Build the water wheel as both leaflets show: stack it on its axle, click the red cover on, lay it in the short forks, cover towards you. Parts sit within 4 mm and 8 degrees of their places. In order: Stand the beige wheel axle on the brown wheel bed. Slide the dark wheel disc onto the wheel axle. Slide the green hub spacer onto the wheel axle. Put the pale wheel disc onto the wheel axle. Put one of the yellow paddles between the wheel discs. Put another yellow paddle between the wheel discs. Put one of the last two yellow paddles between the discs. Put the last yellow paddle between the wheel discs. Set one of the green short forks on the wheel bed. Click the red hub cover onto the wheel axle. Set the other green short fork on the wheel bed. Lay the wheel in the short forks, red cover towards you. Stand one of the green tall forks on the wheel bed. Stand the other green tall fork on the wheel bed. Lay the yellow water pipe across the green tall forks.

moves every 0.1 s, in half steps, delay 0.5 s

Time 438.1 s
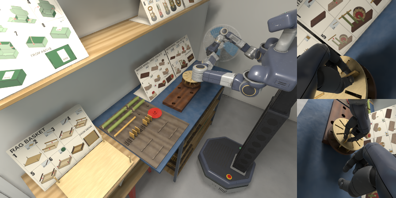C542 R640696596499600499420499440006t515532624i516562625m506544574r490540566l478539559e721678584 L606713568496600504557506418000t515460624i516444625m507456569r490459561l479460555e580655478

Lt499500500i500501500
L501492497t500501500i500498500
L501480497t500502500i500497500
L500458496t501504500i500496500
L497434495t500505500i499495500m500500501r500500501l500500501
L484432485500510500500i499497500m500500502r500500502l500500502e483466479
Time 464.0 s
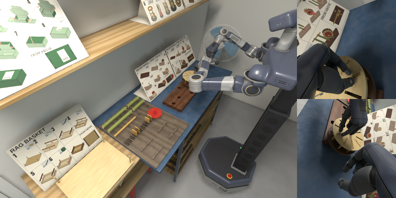C542 R640696596500600500420500440006t515532624i516561626m506544574r490540566l478539559e722677586 L608713560501600505499505400000t515464625i516443626m507456568r490459561l478460555e572662460

R439500465500492500500 L493432494500504500500m500500502l500500501e494466496
R425500458500492500500 L468440480500512500500m500500502r500501501e487472473
R417500451501492502500 L439460465498520501500e484490452
R415500447501490502500 L419480456498524501500e486506447
R416500449502490499500e425482505 L414492454498528501500e492516451
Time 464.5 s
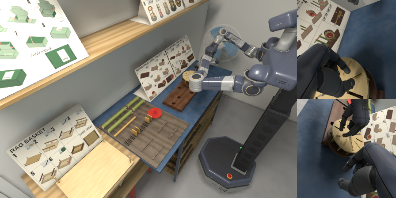C542 R637696594500600500421500439006t515532624i516561626m506544574r490540566l478539559e720677586 L608709560501600505499505400004t515467624i515439625m507456572r490459564l479461559e572661460

R417502451500492500500e422480499 L414498454498530501500e495522458
R417500451501492502500e421482491 L414498454498528501500e495518467
R418500453501490502500e418482486 L416500454496528502500e497514479
R418500453501490502500e415482480 L417500455496530502500e499510489
R417500451501492502500e415480474 L415498456499530503500e501504497
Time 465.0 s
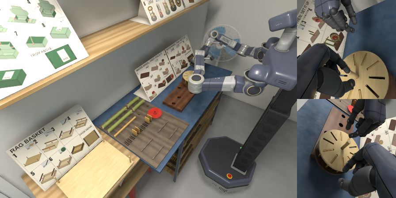C542 R615697581500600499427500432006t515532624i516561626m506544574r490540566l478539559e703674588 L594698553501600504483504401006t515468624i515438625m507456574r490460566l479461559e569656451

R417502451501492502500e416478467 L415498456499528503500e500498504
R426502456501492502500e421478464 L423500459498526501500e501492515
R437500461501492502500e432480464 L434498465498524501500
R457498474 L455498475497518504500
R474498483501498502500 L474498483497510504500
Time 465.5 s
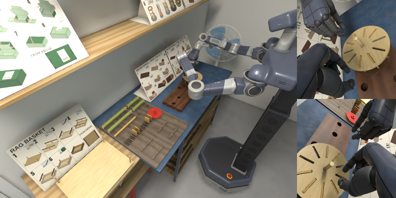C542 R591697568500600500433500426006t515532624i516561626m506544574r490540566l478539559e681669586 L570698540501600502457502410006t515468624i515438625m507456574r490460566l479461560e568660442

R490498494 L490498494
R501498497
L504498500500500500500
hold
hold
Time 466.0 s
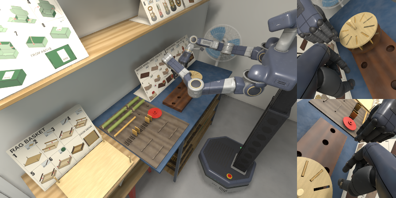C542 R573698558500600500438500422006t515532624i516561626m506544574r490540566l478539559e662663577 L551698531500600500439500421006t515468624i515438625m507456574r490460566l479461560e568658445

hold
R504500500
R505500502 L504500500
R505498502
hold
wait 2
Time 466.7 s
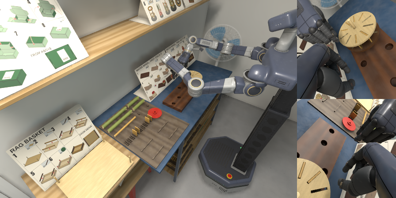C542 R572698558500600500438500422006t515532624i516561626m506544574r490540566l478539559e661663576 L550698530500600500438500421006t515468624i515438625m507456574r490460566l479461560e568658446

B500503500
B500510500
B500517500
B499524500
B499531500
B500538500
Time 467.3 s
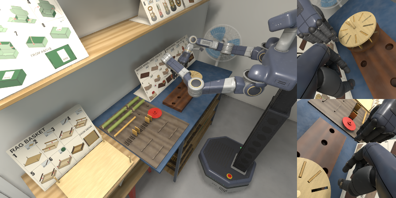C542 R572698558500600500438500422006t515532624i516561626m506544574r490540566l478539559e661663576 L551698530500600500438500421006t515468624i515438625m507456574r490460566l479461560e568658446

B500544501
B499549501
B499553500
B499557500
B499560500
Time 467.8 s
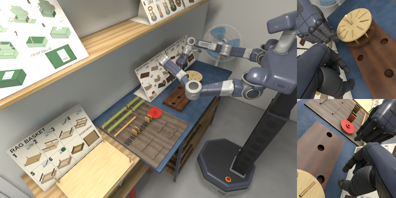C542 R566698550499600500438500422006t515532624i516561626m506544574r490540566l478539559e655663567 L544698522500600500438500421006t515468624i515438625m507456574r490460566l479461560e562658437

B499563500
B499565501
B499566501
B499566500
B499565500
